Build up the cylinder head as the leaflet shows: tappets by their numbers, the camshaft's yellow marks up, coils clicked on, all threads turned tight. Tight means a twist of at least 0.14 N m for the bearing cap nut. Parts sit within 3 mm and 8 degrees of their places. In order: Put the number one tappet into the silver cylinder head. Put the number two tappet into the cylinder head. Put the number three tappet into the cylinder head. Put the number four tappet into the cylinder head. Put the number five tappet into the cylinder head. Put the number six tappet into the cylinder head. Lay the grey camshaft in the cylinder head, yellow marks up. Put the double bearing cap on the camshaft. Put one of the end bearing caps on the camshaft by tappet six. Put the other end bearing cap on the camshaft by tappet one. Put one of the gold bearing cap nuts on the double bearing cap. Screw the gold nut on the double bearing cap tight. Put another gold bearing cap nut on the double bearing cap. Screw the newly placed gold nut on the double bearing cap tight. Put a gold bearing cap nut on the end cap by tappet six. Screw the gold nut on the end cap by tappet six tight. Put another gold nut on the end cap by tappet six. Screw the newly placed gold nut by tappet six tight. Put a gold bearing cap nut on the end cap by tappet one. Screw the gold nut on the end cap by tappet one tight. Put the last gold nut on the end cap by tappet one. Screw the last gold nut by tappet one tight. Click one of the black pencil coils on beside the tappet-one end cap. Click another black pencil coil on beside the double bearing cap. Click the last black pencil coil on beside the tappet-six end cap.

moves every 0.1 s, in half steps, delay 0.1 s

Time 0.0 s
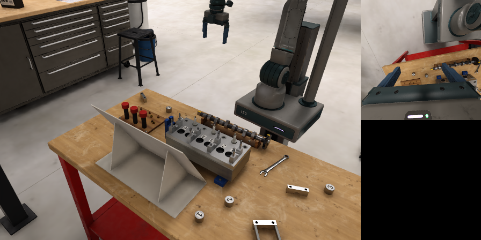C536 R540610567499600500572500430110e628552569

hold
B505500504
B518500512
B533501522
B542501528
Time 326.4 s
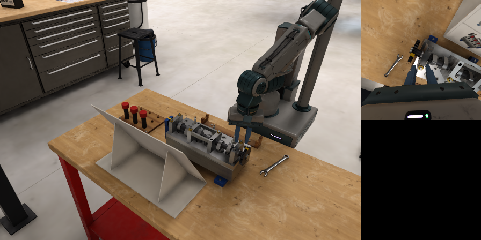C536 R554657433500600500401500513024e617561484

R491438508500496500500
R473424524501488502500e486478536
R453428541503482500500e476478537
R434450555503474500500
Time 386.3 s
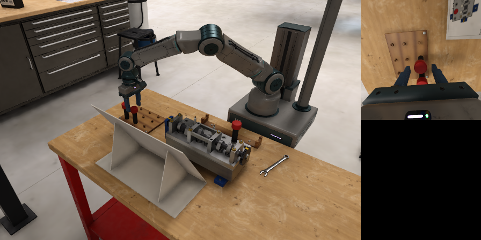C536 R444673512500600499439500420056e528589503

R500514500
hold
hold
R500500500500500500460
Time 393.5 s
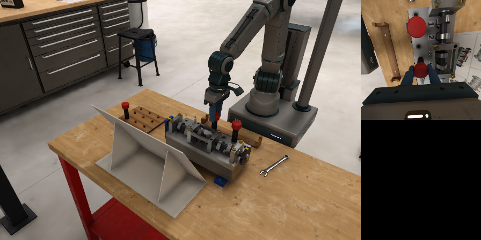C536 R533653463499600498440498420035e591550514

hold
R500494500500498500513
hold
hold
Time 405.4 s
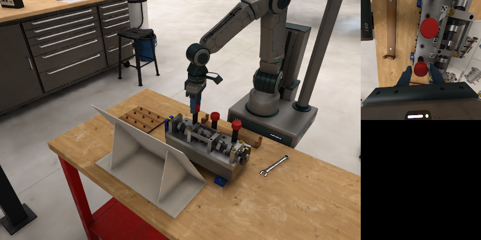C536 R515651478499600498462498408048e585551512

R503426500
R510424505
R518426511500500500512
R530432519
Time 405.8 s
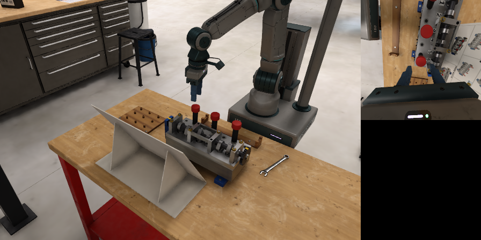C536 R515635478499600498462498408048e589550519

R541442525
R542452524
R537460521
R527472516
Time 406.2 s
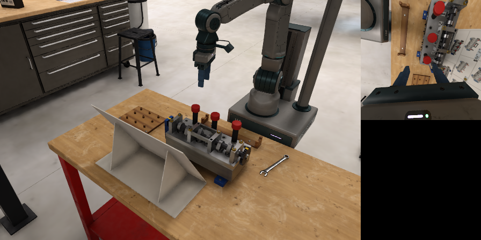C536 R523622483499600498462498408060e597548531

R518482511
R508490503
hold
R500500500
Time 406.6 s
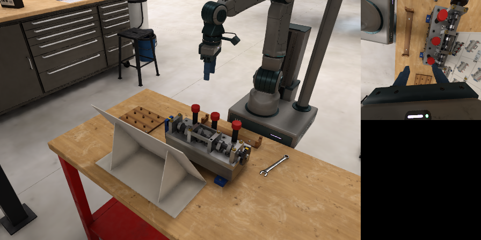C536 R528617486499600498462498408060e600548536

hold
hold
hold
hold
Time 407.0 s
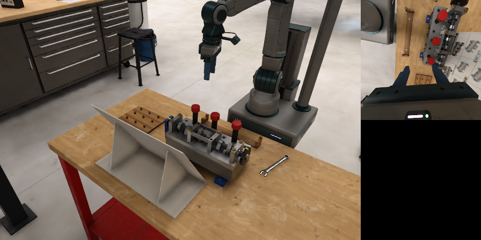C536 R528617486499600498462498408060e600548536

hold
hold
hold
hold
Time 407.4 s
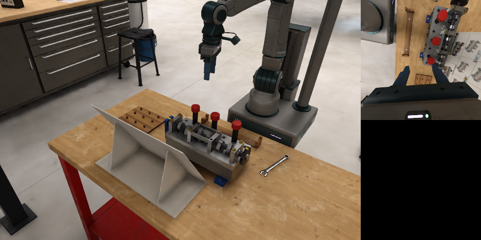C536 R528617486499600498462498408060e600548536

done
